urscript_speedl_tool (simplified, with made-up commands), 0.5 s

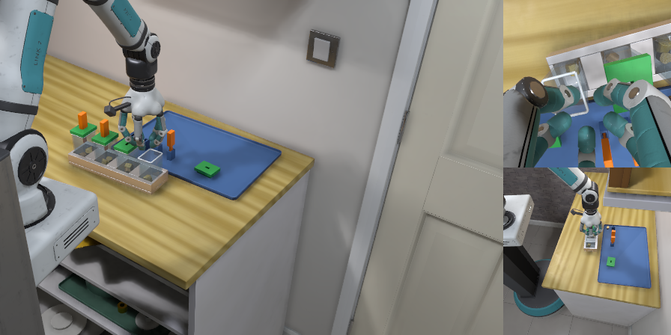R -214 764 1221, 0 100 0, 9 0 100, 33, tips 0 -25 147, 23 -7 147, 15 20 147, -15 19 147, -23 -8 146. Base. Camera 894, 4 56 83, 100 -8 0

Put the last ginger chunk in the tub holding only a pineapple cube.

speedl(in_tool([0.041, 0.049, -0.012, -0.01, 0.01, 0.70]), a=5)
rq_move(200)
set_thumb([0.000, 0.000, 0.000])
set_index([0.000, 0.000, 0.000])
set_middle([0.001, 0.001, -0.002])
set_ring([0.000, 0.000, 0.000])
set_little([0.000, 0.000, 0.000])
set_base([0.000, 0.000, 0.000])
